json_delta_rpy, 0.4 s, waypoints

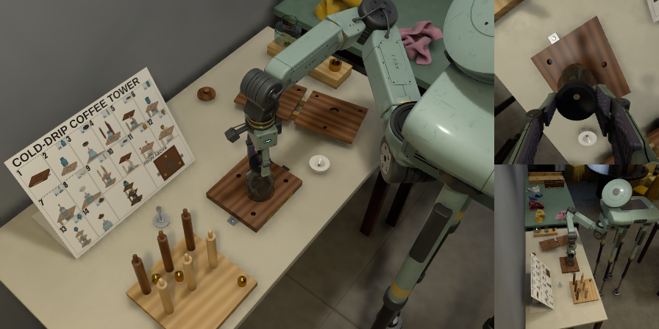R 537 126 147, -2 -1 -100, 87 -50 -1, 53. Base. Camera 41 770 1156, 40 -48 -78, -76 -65 0

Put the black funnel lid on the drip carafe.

{"arm": {"position": {"x": 0.0, "y": 0.0, "z": -4.6}, "grip": 0.57}, "base": {"forward": 0.1, "left": 0.0, "turn_left": 0.0}}
